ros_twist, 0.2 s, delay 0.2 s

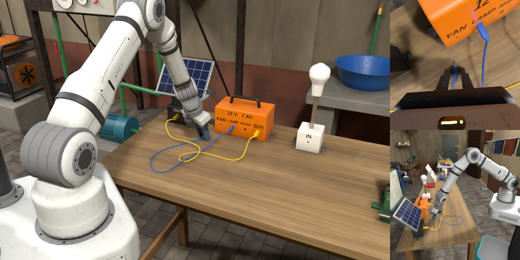R 582 376 16, 35 8 -93, 20 -98 -1, 27. Base. Camera 26 -651 675, 40 78 -48, 89 -46 -2

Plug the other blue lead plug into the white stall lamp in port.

twist: {linear: {x: 0.000, y: 0.000, z: 0.000}, angular: {x: 0.00, y: 0.00, z: 0.00}}
gripper: {position: 0.002}
cmd_vel: {linear: {x: 0.000, y: 0.000}, angular: {z: 0.00}}
